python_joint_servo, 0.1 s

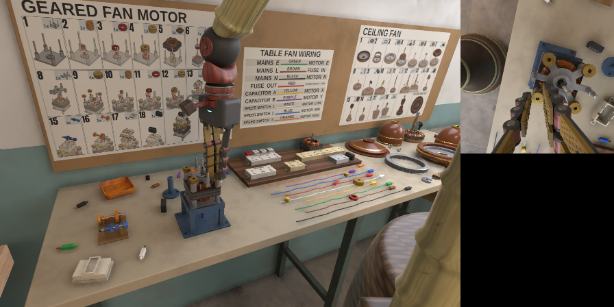R joints -48 11 35 96 0 38 95, 378 392 169, -1 0 -100, 73 68 -1, 18. Torso joints 273. Camera -174 368 459, 91 -1 -41, 1 -100 4
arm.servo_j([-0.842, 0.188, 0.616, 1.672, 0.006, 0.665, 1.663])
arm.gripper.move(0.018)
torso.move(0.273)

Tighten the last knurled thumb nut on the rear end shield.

arm.servo_j([-0.843, 0.184, 0.618, 1.676, 0.000, 0.657, 2.105])
arm.gripper.move(0.008)
